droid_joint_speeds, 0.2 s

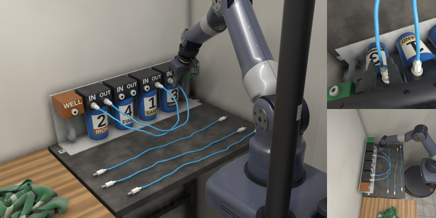R joints 18 52 66 11 39 -25, 678 -173 969, 42 -1 -91, 1 100 0, 22. Torso joints 554. Base. Camera -456 759 1557, 72 -54 -43, -62 -79 -4

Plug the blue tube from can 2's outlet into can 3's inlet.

[0.00, 0.00, 0.00, 0.00, 0.00, 0.00, 0.99, 0.000, 0.000, 0.000, 0.00]
